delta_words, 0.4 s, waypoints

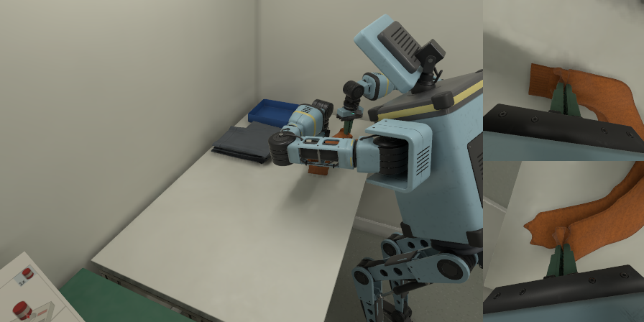R 488 778 1425, 1 100 -1, -95 1 -32, 4. L 305 781 1240, -2 100 0, 28 0 96, 3. Base. Camera 839, -1 55 84, 100 2 0

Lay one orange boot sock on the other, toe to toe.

R right 17 down 15 near 16 tipaway 0 close 3 L right 15 down 16 near 17 close 3 B500500500
